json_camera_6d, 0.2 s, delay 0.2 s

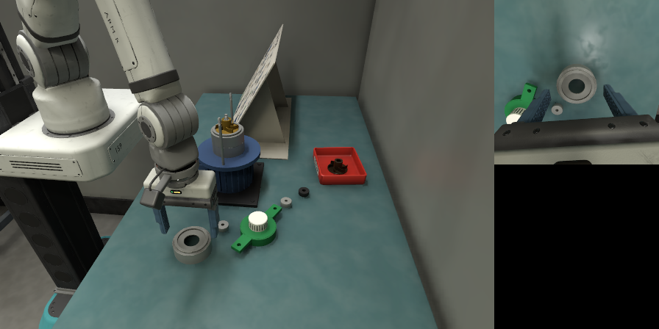R -108 118 590, 3 82 57, -99 -5 13, 85. Base. Camera 491, -3 -82 -57
{"arm": {"position": [-0.108, 0.118, 0.590], "rotation": [-0.139, 0.566, -0.813, -0.990, -0.052, 0.133], "gripper": 0.085}, "base": [0.000, 0.000, 0.000]}

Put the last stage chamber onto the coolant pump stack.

{"arm": {"position": [-0.107, 0.145, 0.608], "rotation": [-0.139, 0.566, -0.812, -0.990, -0.053, 0.132], "gripper": 0.085}, "base": [0.000, 0.000, 0.000]}
